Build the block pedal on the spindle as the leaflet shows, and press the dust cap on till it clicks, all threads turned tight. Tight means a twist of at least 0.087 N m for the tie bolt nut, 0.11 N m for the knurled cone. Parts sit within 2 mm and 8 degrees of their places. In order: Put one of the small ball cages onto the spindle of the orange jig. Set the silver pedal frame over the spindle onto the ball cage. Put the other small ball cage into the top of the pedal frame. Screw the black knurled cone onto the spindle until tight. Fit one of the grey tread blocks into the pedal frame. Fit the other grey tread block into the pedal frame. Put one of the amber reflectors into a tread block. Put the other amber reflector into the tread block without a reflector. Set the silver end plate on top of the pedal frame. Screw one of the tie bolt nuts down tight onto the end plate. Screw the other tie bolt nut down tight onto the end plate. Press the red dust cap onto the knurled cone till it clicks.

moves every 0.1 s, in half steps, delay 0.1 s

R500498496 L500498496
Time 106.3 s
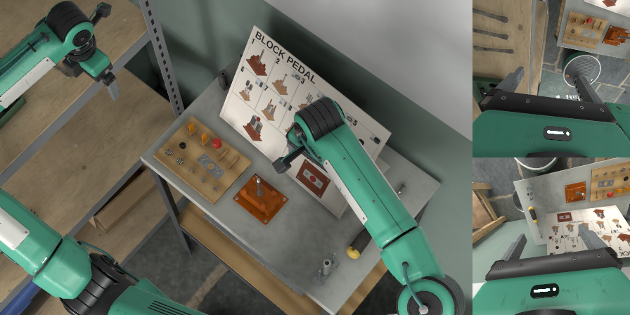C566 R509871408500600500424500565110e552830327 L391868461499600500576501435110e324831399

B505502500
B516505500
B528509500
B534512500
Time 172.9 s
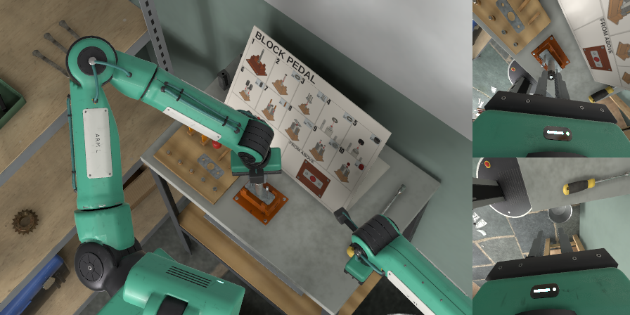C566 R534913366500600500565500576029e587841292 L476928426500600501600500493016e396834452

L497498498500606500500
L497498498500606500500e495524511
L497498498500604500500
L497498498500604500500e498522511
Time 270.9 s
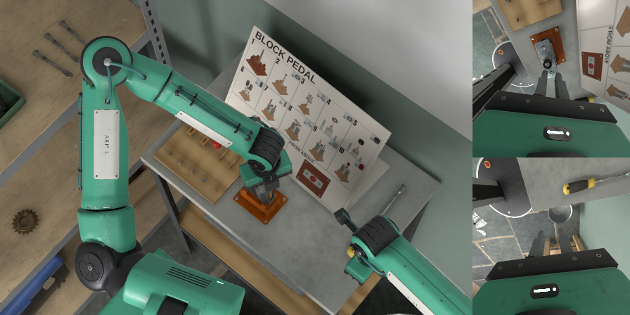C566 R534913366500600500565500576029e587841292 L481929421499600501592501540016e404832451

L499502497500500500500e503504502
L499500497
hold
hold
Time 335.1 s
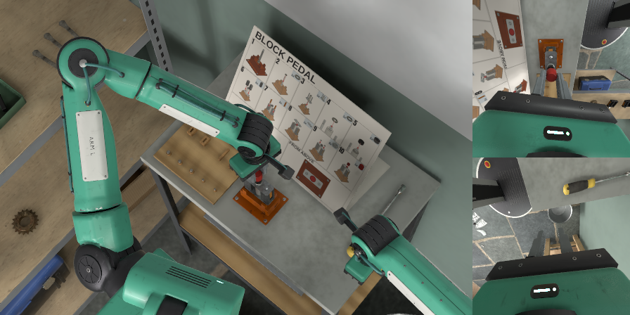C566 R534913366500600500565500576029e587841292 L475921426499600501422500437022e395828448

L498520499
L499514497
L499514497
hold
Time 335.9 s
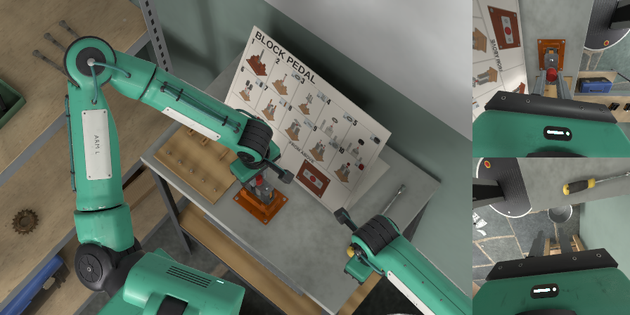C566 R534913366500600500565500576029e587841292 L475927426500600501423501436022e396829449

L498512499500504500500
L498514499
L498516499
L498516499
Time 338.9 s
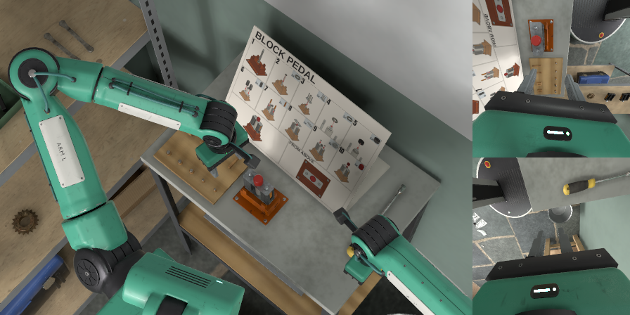C566 R534913366500600500565500576029e587841292 L455910429500600501422501438060e367832444

L421476511
L437480508
L453486504
L471492501
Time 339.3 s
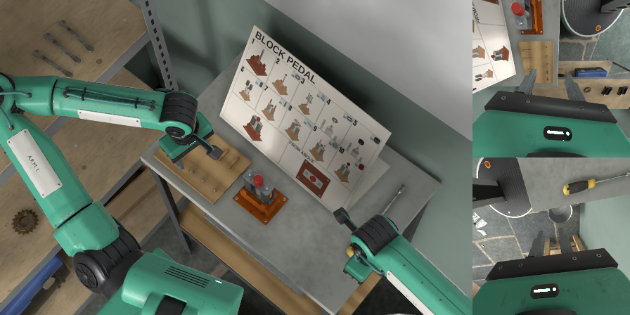C566 R534913366500600500565500576029e587841292 L438905431501600501422501438060e345846439

L484494500
hold
hold
hold
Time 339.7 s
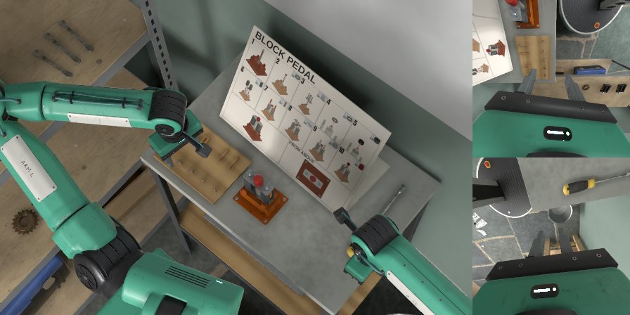C566 R534913366500600500565500576029e587841292 L434904432500600501422501438060e341850438

hold
hold
hold
hold
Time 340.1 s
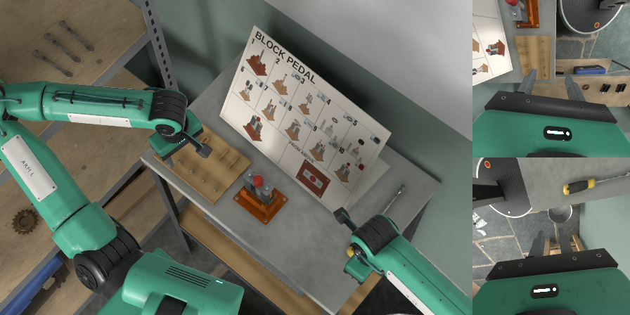C566 R534913366500600500565500576029e587841292 L434904432500600501422500438060e341850438

hold
hold
hold
hold
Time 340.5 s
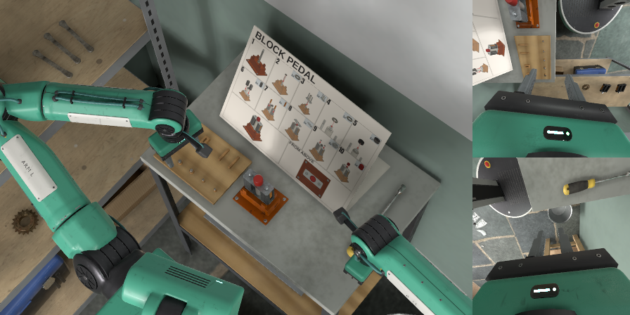C566 R534913366500600500565500576029e587841292 L434904432500600501422500438060e341850438

done
